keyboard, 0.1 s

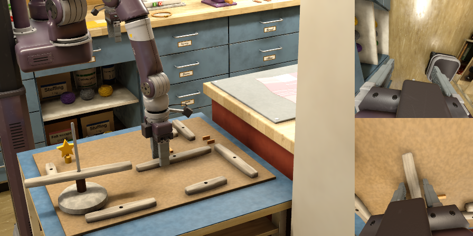R -85 704 1340, 0 100 0, -43 0 90, 44. L -324 607 2382, 0 100 0, 40 0 -92, 94. Base. Camera 737, -2 40 92, 100 5 0

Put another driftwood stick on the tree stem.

R> f2
